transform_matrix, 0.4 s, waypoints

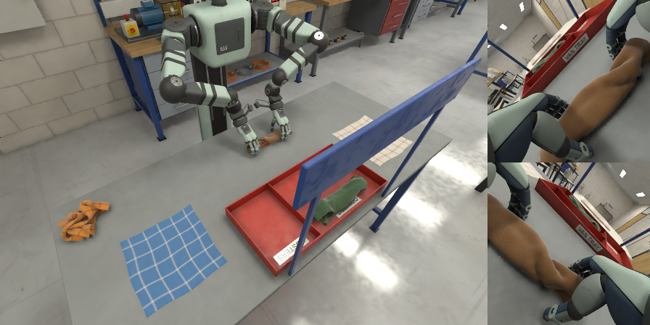R 420 -91 16, -1 10 -99, 100 0 -1, 66, tips 13 0 104, 18 79 106, 3 78 105, -11 79 103. L 418 61 16, 0 -12 -99, -100 0 0, 65, tips 13 0 104, 18 -79 105, 3 -77 106, -10 -78 102. Base. Camera 1089 -581 770, -58 39 -72, 56 83 -1
right matrix: 0.000 1.000 -0.011 0.420 0.995 0.001 0.101 -0.091 0.101 -0.011 -0.995 0.016; gripper: 0.066; thumb: 0.013 0.000 0.104; index: 0.018 0.079 0.106; middle: 0.003 0.078 0.105; ring: -0.011 0.079 0.103
left matrix: 0.004 -1.000 0.001 0.418 -0.993 -0.004 -0.115 0.061 0.115 0.000 -0.993 0.016; gripper: 0.065; thumb: 0.013 0.000 0.104; index: 0.018 -0.079 0.105; middle: 0.003 -0.077 0.106; ring: -0.010 -0.078 0.102
base: 0.000 0.000 0.000

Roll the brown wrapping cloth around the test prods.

right matrix: 0.001 1.000 -0.011 0.420 0.995 0.000 0.101 -0.091 0.101 -0.011 -0.995 0.019; gripper: 0.067; thumb: 0.013 -0.001 0.104; middle: 0.004 0.079 0.105; ring: -0.010 0.079 0.103
left matrix: 0.004 -1.000 0.001 0.418 -0.993 -0.004 -0.115 0.060 0.115 0.000 -0.993 0.019; gripper: 0.066; middle: 0.003 -0.078 0.105; ring: -0.010 -0.079 0.102
